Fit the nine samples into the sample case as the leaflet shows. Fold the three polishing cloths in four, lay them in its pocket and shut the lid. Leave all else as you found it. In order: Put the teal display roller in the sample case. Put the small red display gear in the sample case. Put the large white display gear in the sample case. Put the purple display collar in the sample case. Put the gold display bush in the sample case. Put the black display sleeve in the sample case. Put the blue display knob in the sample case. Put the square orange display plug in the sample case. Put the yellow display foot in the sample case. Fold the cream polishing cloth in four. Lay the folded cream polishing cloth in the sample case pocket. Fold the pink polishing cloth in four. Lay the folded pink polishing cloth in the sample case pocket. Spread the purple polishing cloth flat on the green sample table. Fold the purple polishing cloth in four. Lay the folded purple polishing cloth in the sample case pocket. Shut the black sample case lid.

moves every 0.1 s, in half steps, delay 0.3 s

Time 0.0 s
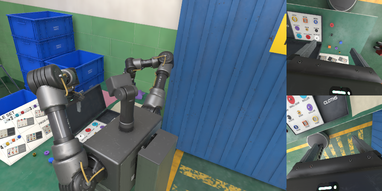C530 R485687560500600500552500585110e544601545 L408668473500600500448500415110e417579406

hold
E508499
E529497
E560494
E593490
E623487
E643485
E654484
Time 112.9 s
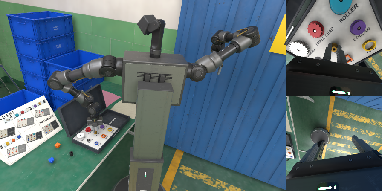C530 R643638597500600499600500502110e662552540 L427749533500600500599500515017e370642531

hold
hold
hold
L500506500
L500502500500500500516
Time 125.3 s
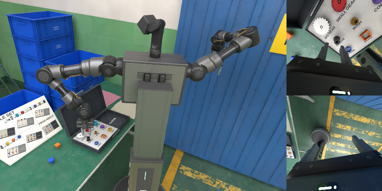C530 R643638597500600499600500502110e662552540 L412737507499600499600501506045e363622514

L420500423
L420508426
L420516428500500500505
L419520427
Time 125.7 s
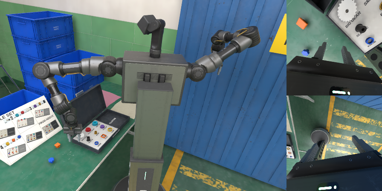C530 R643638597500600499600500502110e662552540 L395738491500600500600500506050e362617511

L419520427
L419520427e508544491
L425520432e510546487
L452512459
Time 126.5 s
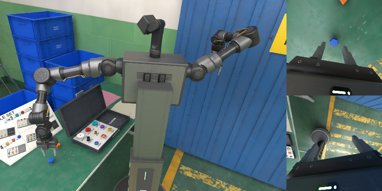C530 R642638597500600499600500502110e662552540 L369744467501600500600499506055e364626507

hold
hold
L499508498500488500500
L502514499500474500497
L502518499500468500500
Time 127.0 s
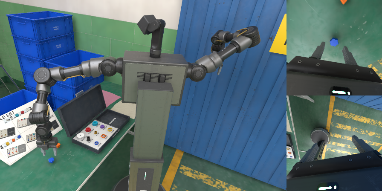C530 R643638597500600499600500502110e662552540 L369744468500600500600500506058e364626507

L500518500500468500500
L500520500501468502500
L500520497501468502500
L500518497500468500500
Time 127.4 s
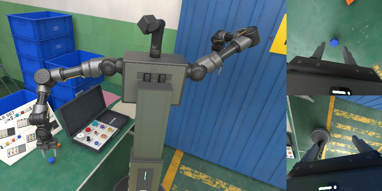C530 R643638597500600499600500502110e662552540 L369746467500600500597500523055e365629507

L502520499500470500500
L500530500500480500497
L500538500500492500497
L500528500500498500497
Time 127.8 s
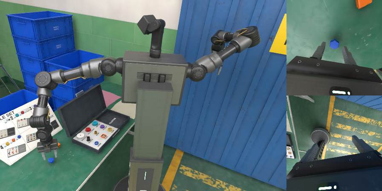C530 R643638597500600499600500502110e662552540 L369750467500600500590500544055e366632505

L500512500500500500497
hold
L500500500500500500460
L500500500500500500460
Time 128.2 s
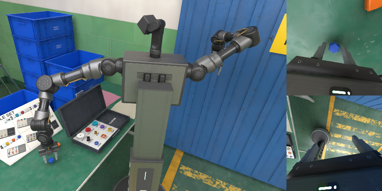C530 R643638597500600499600500502110e662552540 L369756467500600500587499550052e368637504

L500500500500500500463
hold
hold
hold
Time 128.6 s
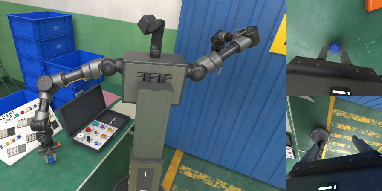C530 R643638597500600499600500502110e662552540 L369756467500600500587499550034e368637504

L518472503
L536446510
L546430512
L551436516500500500500
L566454524500498500500
L583476536500496500500
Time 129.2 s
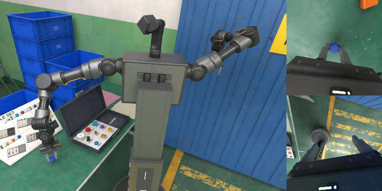C530 R642638597500600499600500502110e662552540 L373749468500600500587500549034e365630506

L592490544502494499500
L592490544502494499500
L593492546502494499500
L596492546500494500500
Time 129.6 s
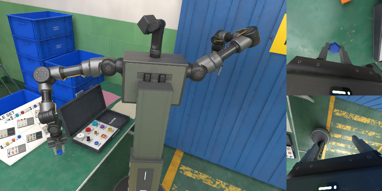C530 R643638597500600499600500502110e662552540 L387741474499600500586501551034e364625508

L593492546500494500500e509538505
L590492546500494500500e511546507
L577496548
L564500551
